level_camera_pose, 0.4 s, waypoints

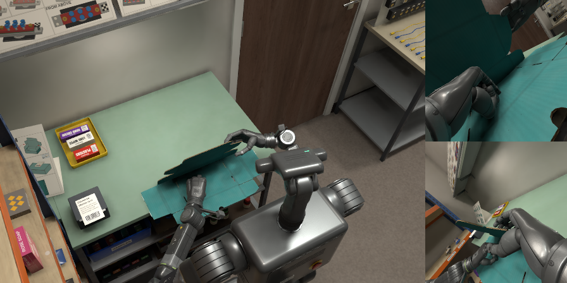R 99 1336 1025, -75 11 -65, -66 -12 74, 45, tips 15 17 125, 21 77 125, 4 77 125, -13 78 122, -27 80 109. L -17 1490 959, 6 76 65, -6 65 -76, 0, tips 21 -44 80, 17 -49 125, 6 -43 74, -10 -40 66, -22 -39 60. Base. Camera 2360, 1 78 62, 100 -2 0
R525834506425511435434488574045t500500500i500500500m500500500r500500500l500500500 L496873490506576565494565424000t500500500i500500500m500500500r500500500l500500500 B500500500

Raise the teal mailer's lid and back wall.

R530841496423524441436469570045r500497500 L495876490505578563494563423000t501500500i501504499m500500501
